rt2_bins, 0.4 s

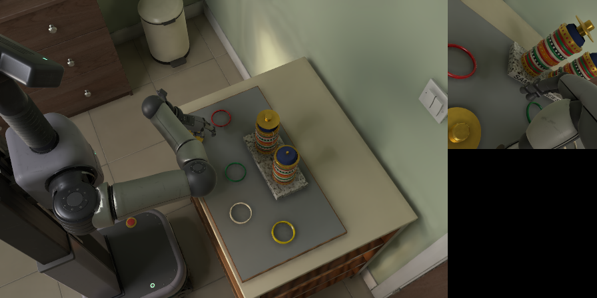R 424 74 900, 7 0 -100, 90 -43 6, 81, tips 13 -7 104, 20 86 105, 5 86 105, -8 34 55. Base. Camera 272 -633 2117, 15 45 -88, 92 -39 -5

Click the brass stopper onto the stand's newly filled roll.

0 119 145 122 126 127 129 0 128 128 128 128 128 128 128 128 128 128 128 128 128 128 128
